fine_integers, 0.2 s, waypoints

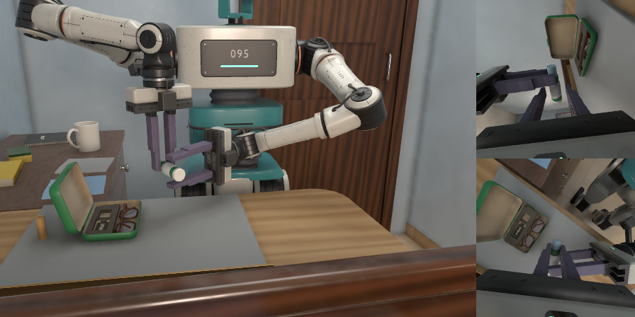R 395 -198 130, 0 0 -100, -49 87 0, 22. L 430 -175 123, 70 -71 0, 0 0 -100, 50. Base. Camera 1250 -148 401, -95 13 -29, 13 99 0
39541,-19825,12960,-7913,30394,27,2190,42985,-17525,12294,-7304,17636,-17686,4990,0,0,0

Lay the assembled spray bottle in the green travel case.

39601,-20136,12760,-7780,30428,27,1785,41998,-16589,12295,-7303,17636,-17687,4990,-3,-5,-2
